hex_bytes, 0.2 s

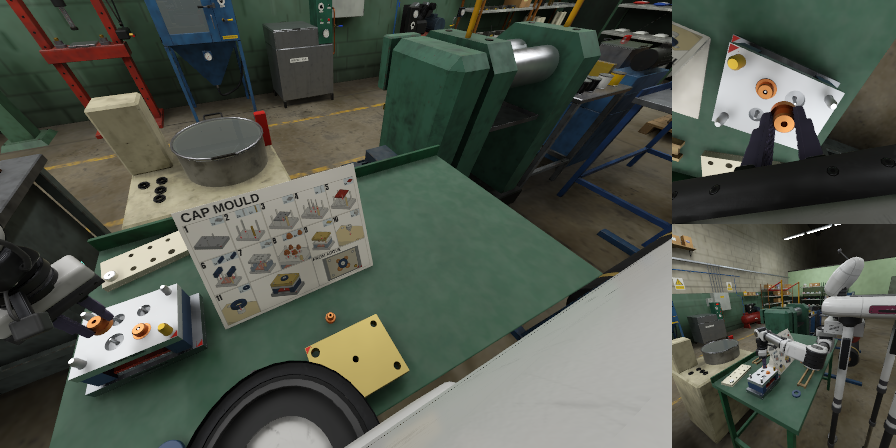R -420 422 160, 1 100 0, -48 0 -88, 22. Base. Head -26 47. Camera 605, 0 73 68, 100 0 0

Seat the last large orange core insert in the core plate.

788874933800800800FF0800800800800800
